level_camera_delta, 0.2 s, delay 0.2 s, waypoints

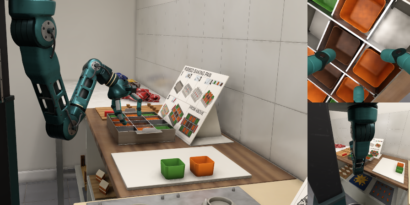R -99 343 1393, 30 95 9, -91 31 -26, 77, tips 0 -48 152, 40 23 152, -40 23 152. Base. Camera 424, 0 20 98, 100 -2 0

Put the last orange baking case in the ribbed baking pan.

R502493498500501500506t500499500i503502500m497502501 B500500500
